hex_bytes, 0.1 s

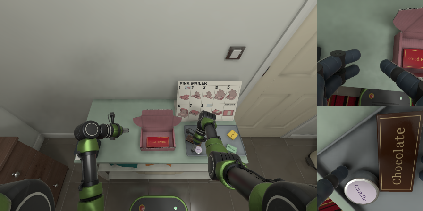R 240 968 362, -2 100 -9, 47 9 88, 91, tips 0 -38 145, 12 70 139, -12 71 140. L -205 750 363, 0 90 44, 100 -1 2, 26, tips 0 22 145, 12 -21 146, -12 -21 147. Base. Head 0 54. Camera 986, 1 82 58, 100 -1 0

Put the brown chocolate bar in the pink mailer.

6894AE93297768D7C14D48008008008007BF8038007BC7FA808807806800800800CC6800800800800800800800800800800800800800800
